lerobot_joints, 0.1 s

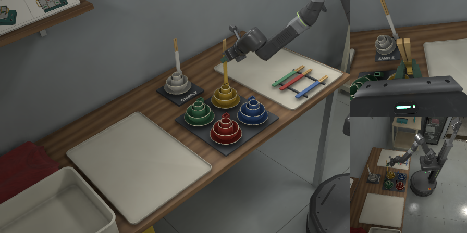R joints -22 43 92 -81 23 105, 703 159 192, 70 -14 -70, -19 -98 0, 17. Torso joints 470. Base. Camera -182 1431 1155, 54 -56 -63, -77 -63 -11
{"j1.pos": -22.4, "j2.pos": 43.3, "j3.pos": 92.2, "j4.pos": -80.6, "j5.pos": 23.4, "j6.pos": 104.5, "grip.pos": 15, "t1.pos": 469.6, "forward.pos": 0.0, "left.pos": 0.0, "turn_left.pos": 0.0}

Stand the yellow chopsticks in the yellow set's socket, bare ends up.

{"j1.pos": -22.2, "j2.pos": 43.8, "j3.pos": 92.4, "j4.pos": -82.2, "j5.pos": 23.2, "j6.pos": 106.1, "grip.pos": 7, "t1.pos": 469.6, "forward.pos": 0.1, "left.pos": 0.0, "turn_left.pos": 0.0}
